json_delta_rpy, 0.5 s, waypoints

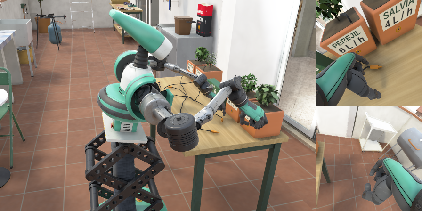R 475 -328 192, 12 18 -98, 82 -57 0, 12, tips 17 28 106, 17 66 108, 7 44 74, -10 40 66, -21 39 59. L 526 94 39, -6 -21 -98, -100 -1 7, 59, tips 15 3 125, 15 -97 126, 7 -44 75, -10 -40 66, -21 -39 60. Base. Camera -161 -1225 758, 23 88 -42, 97 -24 1

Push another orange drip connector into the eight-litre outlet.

{"right": {"position": {"x": 0.1, "y": 0.2, "z": -0.3}, "rotation": {"roll": 0.1, "pitch": 0.0, "yaw": -0.3}, "thumb": {"thumb_x": -0.1, "thumb_y": 0.1, "thumb_z": -0.5}, "index": {"index_x": 0.4, "index_y": 0.6, "index_z": -0.5}, "middle": {"middle_x": 0.0, "middle_y": 0.0, "middle_z": 0.1}, "ring": {"ring_x": 0.0, "ring_y": -0.1, "ring_z": 0.0}, "little": {"little_x": 0.2, "little_y": 0.0, "little_z": 0.0}}, "left": {"position": {"x": 10.4, "y": 2.0, "z": -5.6}, "rotation": {"roll": 0.2, "pitch": -0.3, "yaw": 0.0}, "grip": 0.62, "thumb": {"thumb_x": 0.7, "thumb_y": 0.4, "thumb_z": -0.3}, "index": {"index_x": 0.4, "index_y": 0.3, "index_z": -0.2}, "middle": {"middle_x": 0.0, "middle_y": 0.0, "middle_z": 0.1}, "ring": {"ring_x": 0.0, "ring_y": 0.3, "ring_z": -0.2}, "little": {"little_x": 0.2, "little_y": 0.0, "little_z": -0.7}}}
